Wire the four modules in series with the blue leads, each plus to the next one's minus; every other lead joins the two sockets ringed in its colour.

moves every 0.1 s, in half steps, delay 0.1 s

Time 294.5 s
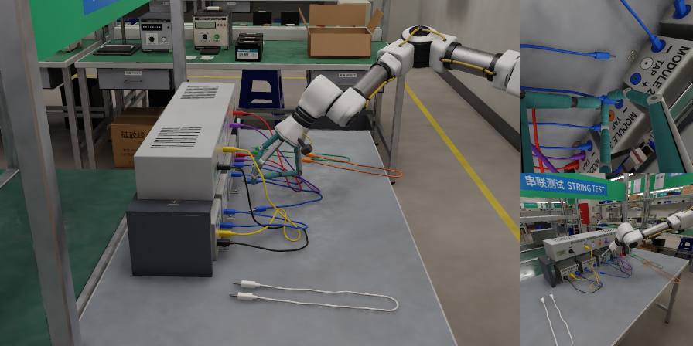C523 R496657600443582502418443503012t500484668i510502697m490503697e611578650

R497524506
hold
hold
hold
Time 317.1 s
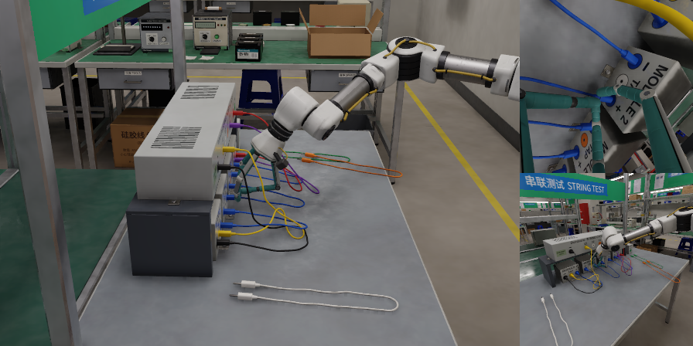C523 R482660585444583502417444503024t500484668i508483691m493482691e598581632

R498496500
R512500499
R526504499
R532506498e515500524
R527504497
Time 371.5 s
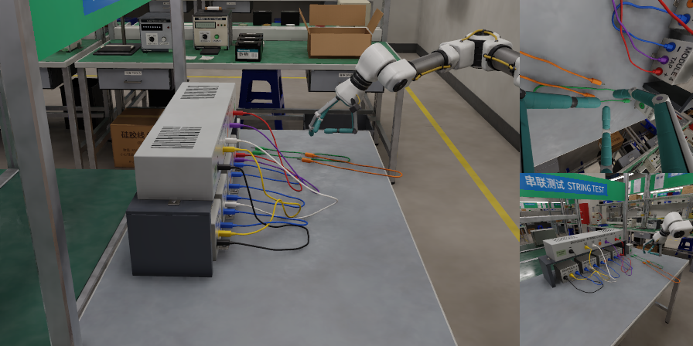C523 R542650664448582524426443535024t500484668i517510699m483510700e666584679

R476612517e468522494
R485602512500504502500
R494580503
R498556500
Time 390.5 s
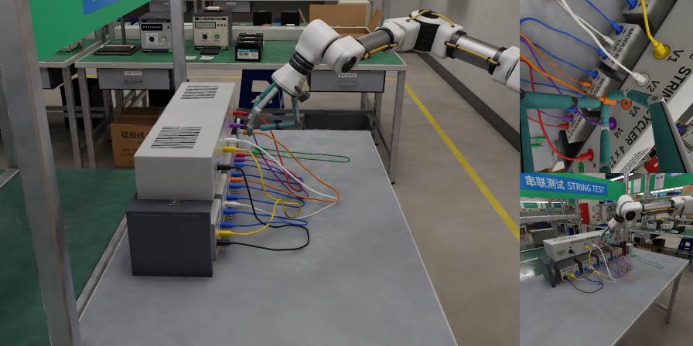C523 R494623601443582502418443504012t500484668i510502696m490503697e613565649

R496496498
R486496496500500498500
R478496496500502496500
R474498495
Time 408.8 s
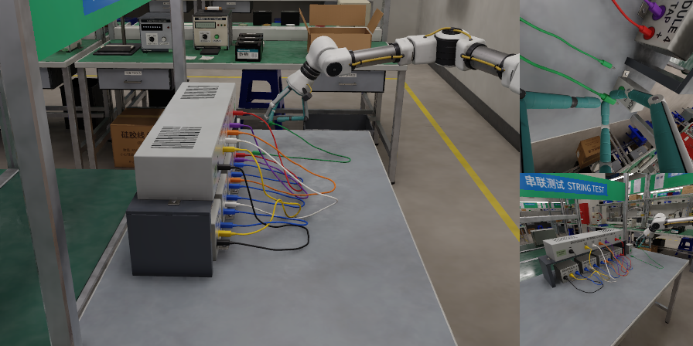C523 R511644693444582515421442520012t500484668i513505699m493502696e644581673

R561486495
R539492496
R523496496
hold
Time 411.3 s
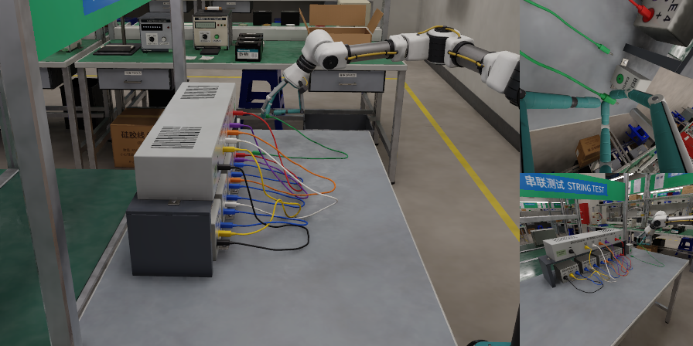C523 R505643701444582515421442520012t500484668i513505699m493502696e639582684

R493540487500490500500
R489556487500482500500
R486570484500474500500
R484576484500470500500
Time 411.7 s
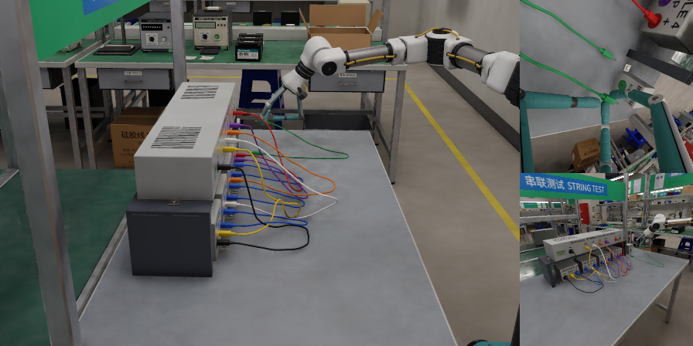C523 R504651699444582511419443515012t500484668i513505699m493502696e637584684

R479570488500472500500
R477558493500478500500
R476534499
R479512504
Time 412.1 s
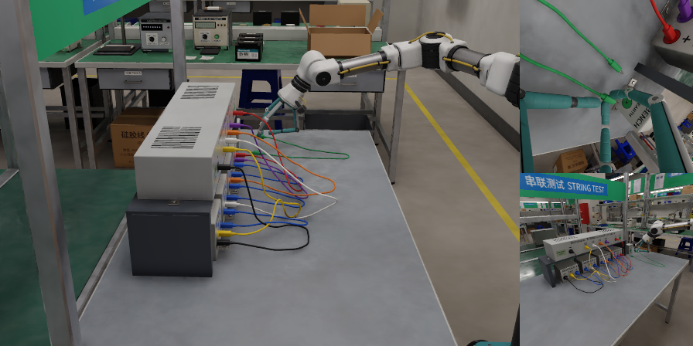C523 R500661697443582503418443504012t500484668i513505699m493502696e633586682

R487498505
hold
hold
hold
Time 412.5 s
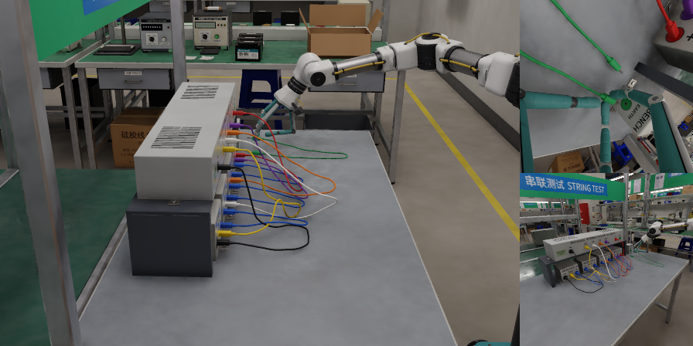C523 R498661698443582502418443503012t500484668i513505699m493502696e630586681

hold
R502496500500494500500
R500496502500486500500
R500496504500478500500e479500492
R500496504500476500500
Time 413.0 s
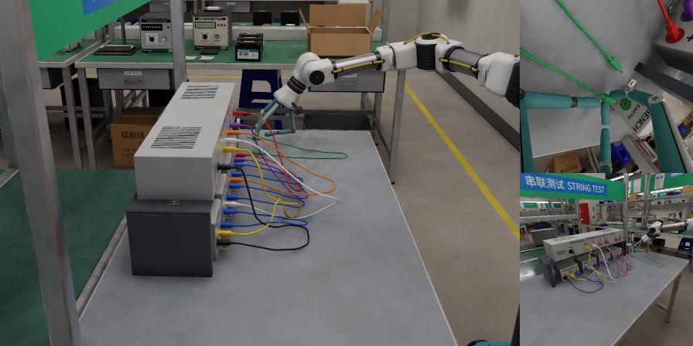C523 R498662699443582498418443497012t500484668i513505699m493502696e630586681

R500496504500476502500
R500496502500480502500
hold
hold
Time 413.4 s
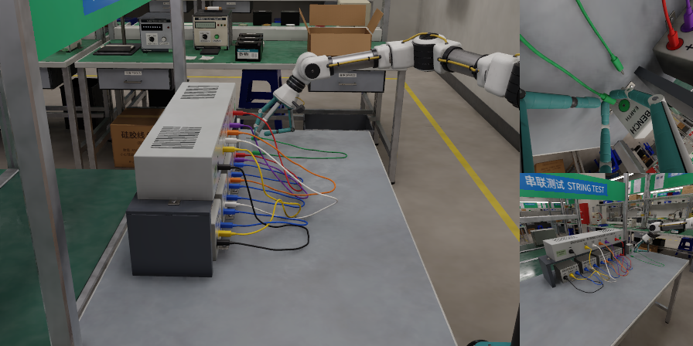C523 R497662699443582492419442490012t500484668i513505699m493502696e628586680

hold
hold
hold
R494496499
R484496498
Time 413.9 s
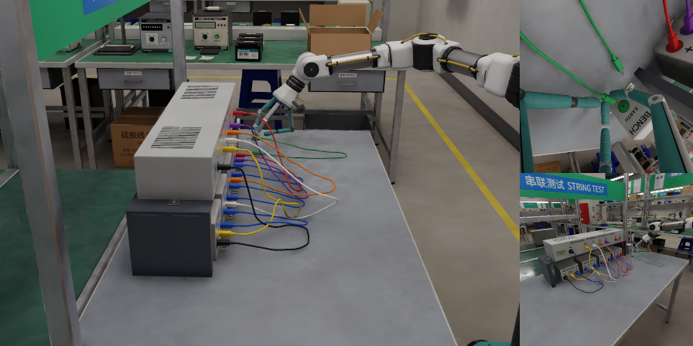C523 R497661699443582492419442489012t500484668i513505699m493502696e627586680

R478496500
R476496499502502498500
R480496500
R484496498
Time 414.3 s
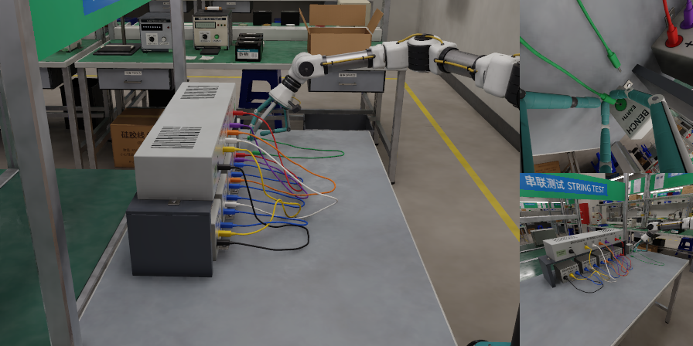C523 R493661699443582493419443489012t500484668i513505699m493502696e623586678

R484496498
R484496498
hold
hold
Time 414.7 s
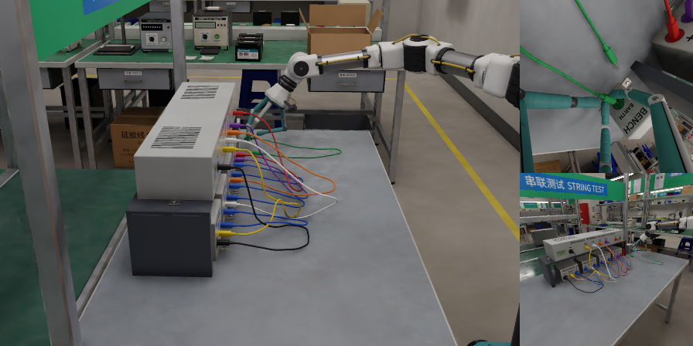C523 R490662700443582493419443489012t500484668i514504699m493501696e619587676

hold
hold
Ri487497497m516494492
Ri477492491m522491489
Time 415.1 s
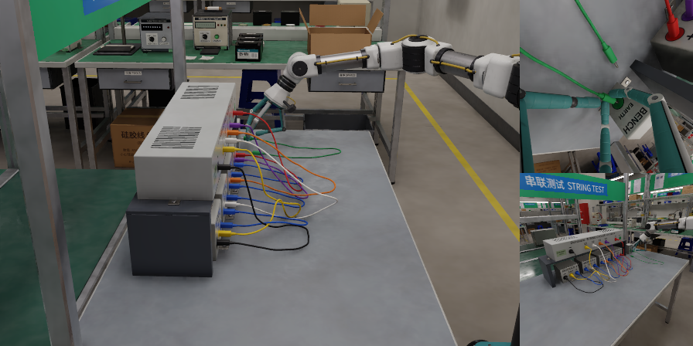C523 R490662700443582493419443489011t500484668i514503699m494500695e619587676

Rm520493490
Rm519496492
Ri477495491m519499493
Rm519500493
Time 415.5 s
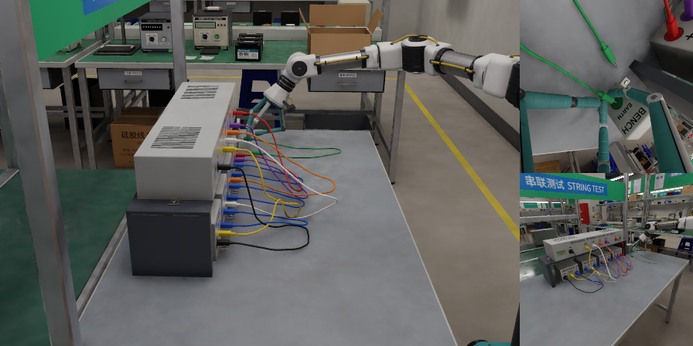C523 R490662700443582493419443489011t500484668i514501698m495496694e619587675

hold
hold
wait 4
R504494496
hold
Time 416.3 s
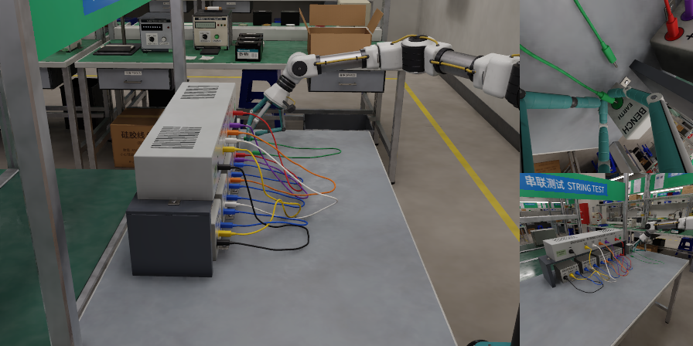C523 R490662700443582493419443489011t500484668i513501698m494497694e619587676

hold
hold
hold
R496494498
R490492497
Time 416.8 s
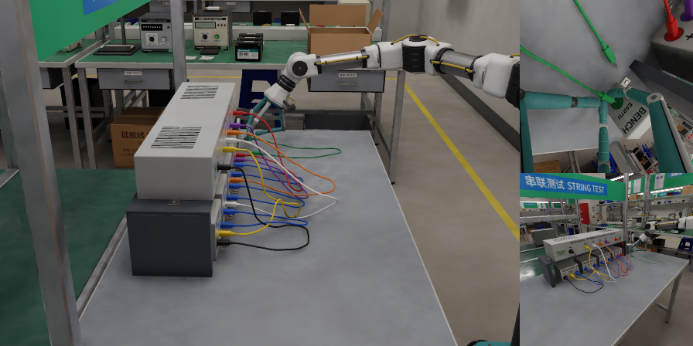C523 R490661700443582493419443489011t500484668i513501698m494497694e619587676

R482490496
R474490497
R468488496e444502464
R466490496
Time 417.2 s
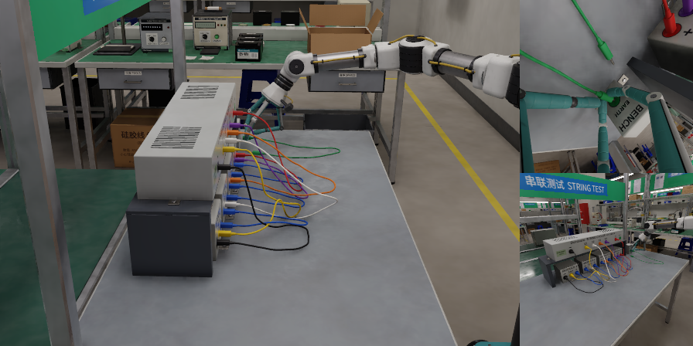C523 R486661700444582493418443489013t500484668i515497697m496493693e615587673

R474492495
R482492496500500502500
R489496495
hold
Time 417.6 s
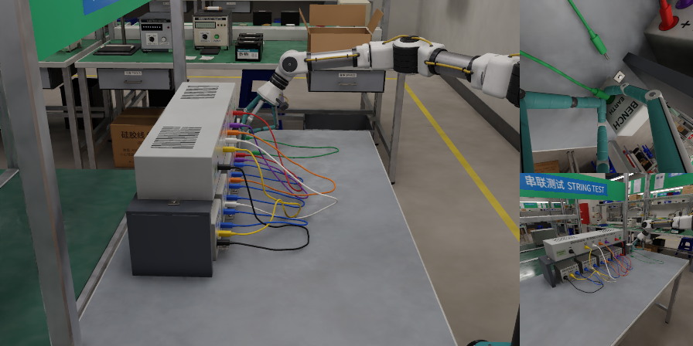C523 R484660700444582493418443489015t500484668i515493696m496492692e611586670

hold
hold
R491496491
R487494490502500502500
hold
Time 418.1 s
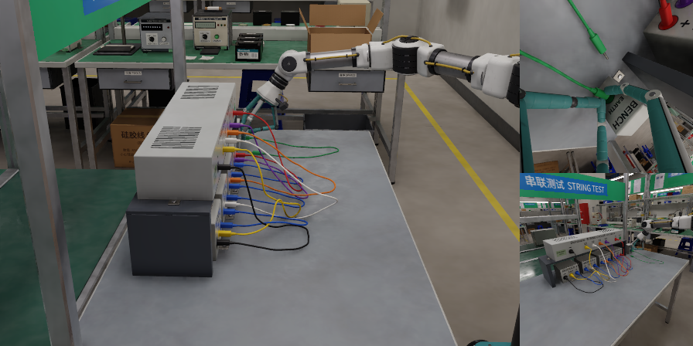C523 R484660700444582493418443489015t500484668i515493696m496492692e610586670

R491492493
R492494497
R492496497
R494498495
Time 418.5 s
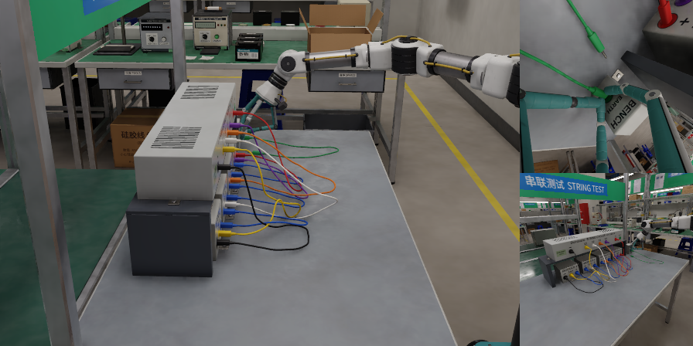C523 R483660700443582493419443489016t500484668i515492696m497490692e610586669

hold
R495498493
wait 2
R505498494
R513502493
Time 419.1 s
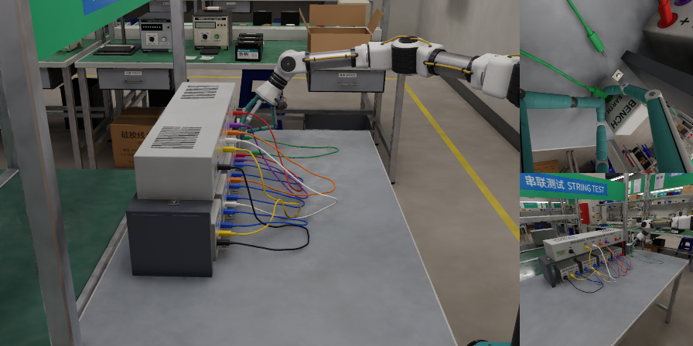C523 R483660700443582493419443489016t500484668i515493696m497490692e610587669

R515502494
hold
hold
hold
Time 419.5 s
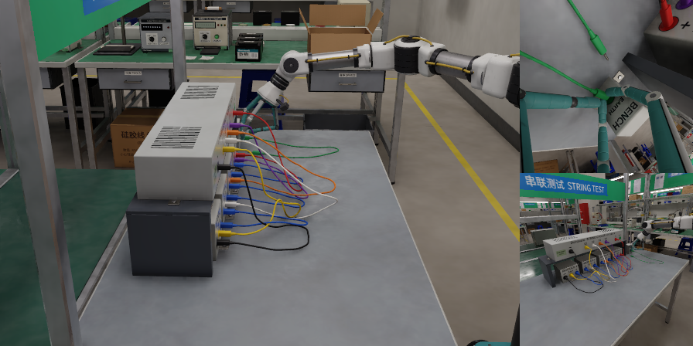C523 R485660700443582493419443489012t500484668i513497697m495495694e613586671

hold
Ri508505500m488507502
Ri512506499m487507501
Rm487507501
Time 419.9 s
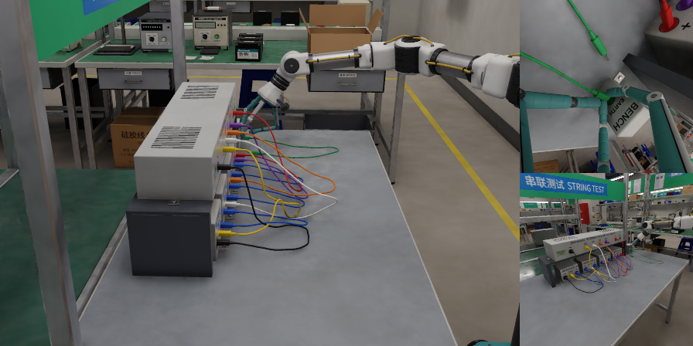C523 R485660700443582493419443489020t500484668i521502696m488498693e613586672

Ri508504500m485508502
Ri500500501m483512504
Ri497498501m481516505
Ri496498501m483519506
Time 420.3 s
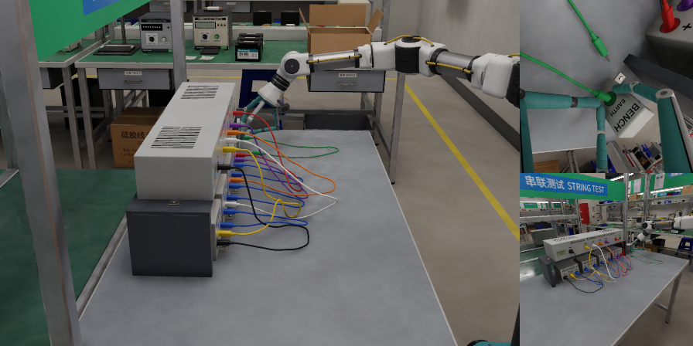C523 R485661700443582493419443489027t500484668i524503697m481499693e613586672

Rm487521505
Rm491522505
Rm494523505
Rm496523505
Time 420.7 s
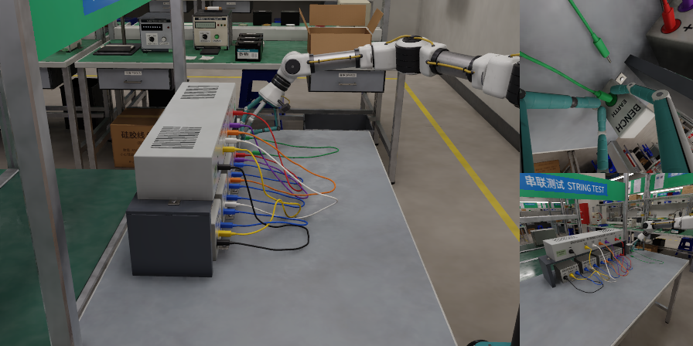C523 R486661700443582493418443490024t500484668i521502697m482503694e613586672

Rm497521505
Rm497520505
Rm495519505
R495492491500500502500m493511503
R505494489500504502500m491511503
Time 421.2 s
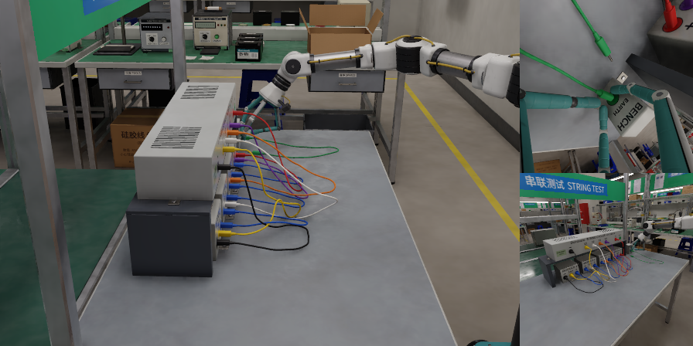C523 R486661700443582494419443490023t500484668i521502697m484503695e614586672

R519498488500512502500m491511503
R533500490500518502500m492511503
R541500491500520502500m493509503
R543502491500520502500m498500501e547490525
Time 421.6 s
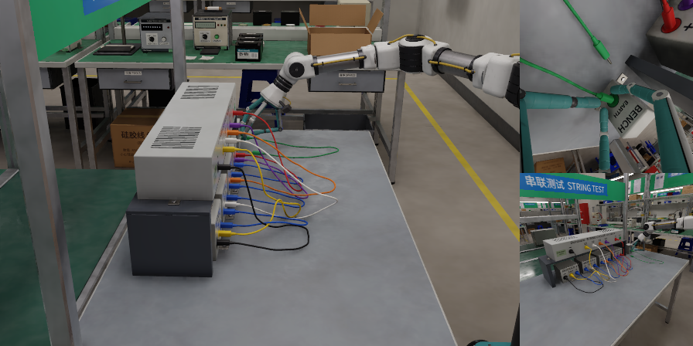C523 R488661699442582497418442495030t500484668i521502697m476512697e620586676

R539502490500516500500i498503501m505496501e534496520
R527500493i497506502m507497501e519498510
R517500494500506500500i497506502m506499501e508504505
Ri498504501m504500501e498502500
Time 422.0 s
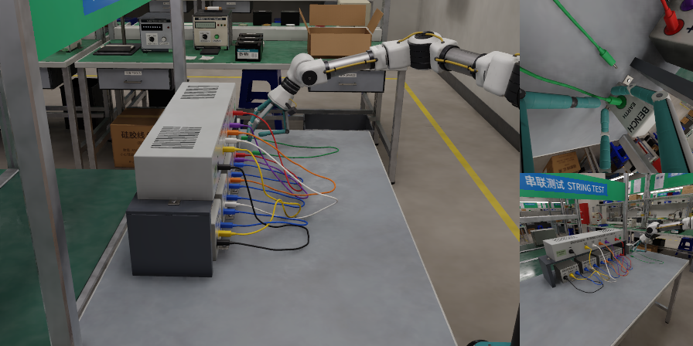C523 R493662699442582502418442502026t500484668i519507699m480510699e626584679

hold
Ri499501500
hold
hold
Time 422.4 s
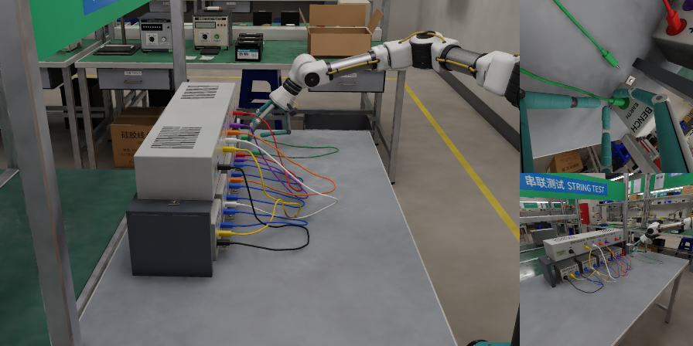C523 R494662699442582502419442503024t500484668i517510699m483509700e626584679

R501496494
R499496492498500500500
hold
hold
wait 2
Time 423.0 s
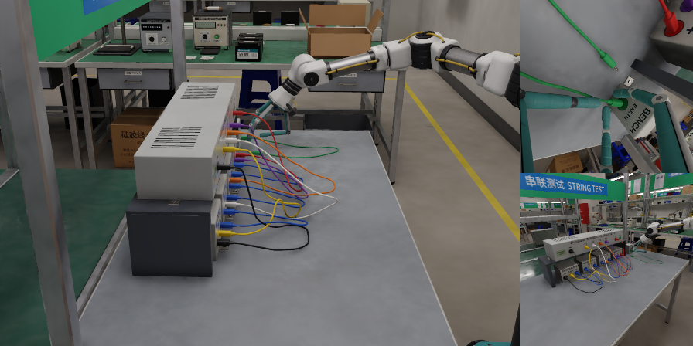C523 R494662698442582502418442503024t500484668i517510699m483509700e625584679

Ri488493496m512494496
hold
R504496496i488494496m512494496
Ri488494495m511494495
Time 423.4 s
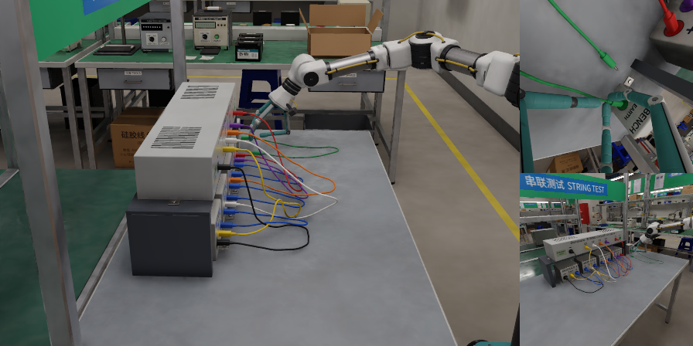C523 R493662698442582502418442503010t500484668i508504696m491505697e625584679

Rm511494495
hold
Ri490496496m511496496
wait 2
R498494498
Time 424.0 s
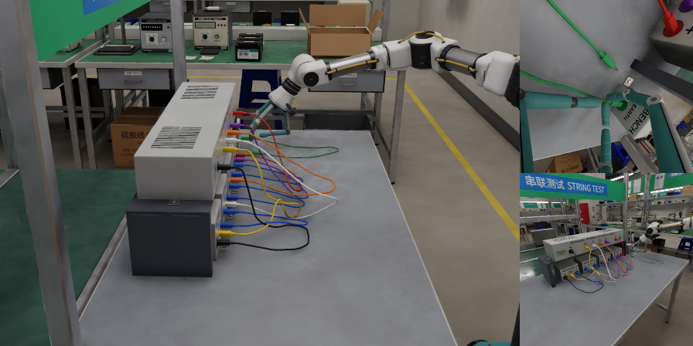C523 R493662698442582502419442503009t500484668i507503696m492503696e625584679

R490492497
R482488496
R474488495
R468488496
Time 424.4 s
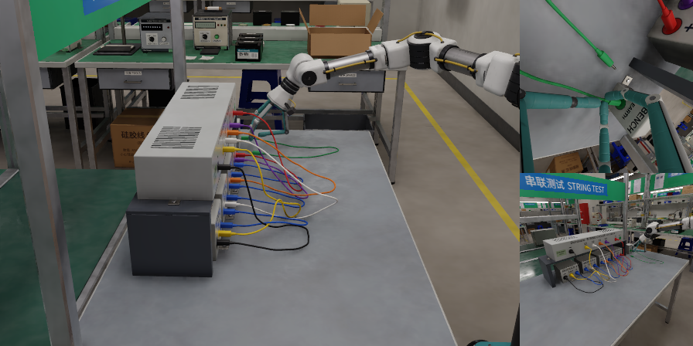C523 R492661699443582502418443504009t500484668i507497695m492497695e623584678

R464486496
R460486496i491507499m508505499
R458486495i495510502m506508501
R464488496i495512502m505511502
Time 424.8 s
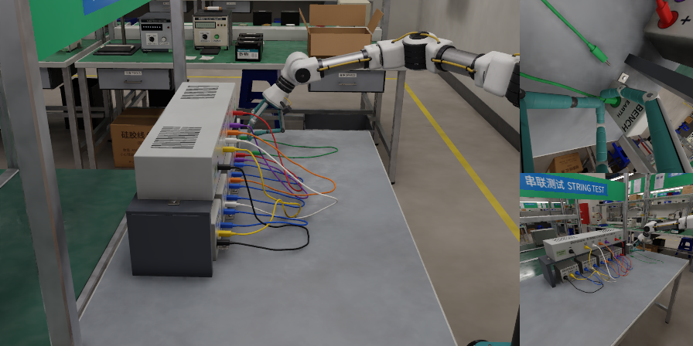C523 R488661699443582502418443504018t500484668i509487692m494488692e618584675

R472488495i491509500m508510500
hold
hold
hold
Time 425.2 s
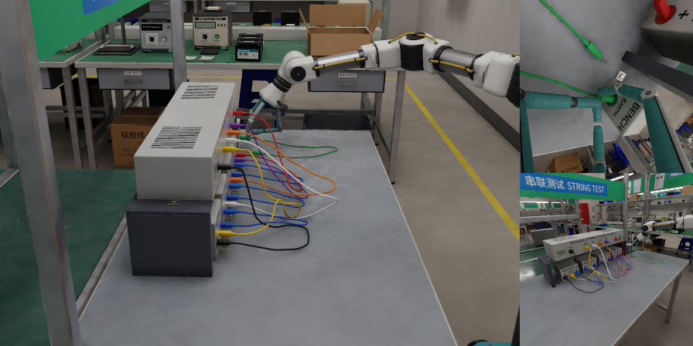C523 R487660699444583502417444504022t500484668i509483691m494485691e616584674

hold
R497496492
R511498491
R523502491
R531504491
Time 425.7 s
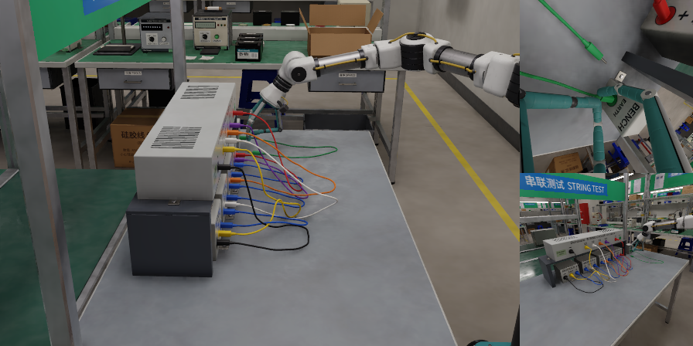C523 R488661699443582502418443504015t500484668i508489692m493490693e619585675

R525502493
Ri491503498m510504498
Ri490498496m512499496
Ri490496496
